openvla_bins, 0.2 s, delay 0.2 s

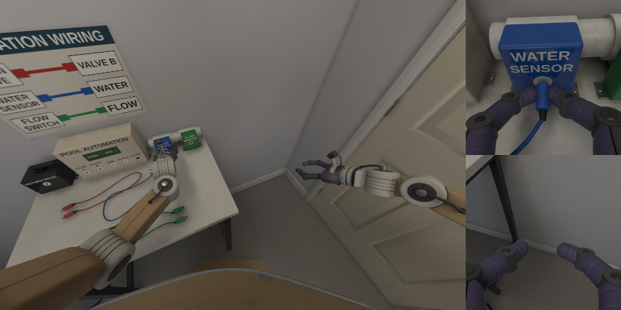R 278 49 620, -53 -11 84, 77 -48 42, 28, tips 0 -23 146, 0 22 146. L -312 -12 725, -36 -25 90, 91 -31 28, 7, tips 0 11 145, 0 -12 146. Base. Head 0 49. Camera 591, 0 -66 -75

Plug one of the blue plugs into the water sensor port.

128 128 128 128 128 128 57 128 128 128 128 128 128 127 127 128 128 128 128 0 128 125 125 128 132 124 128 128 128 128 128
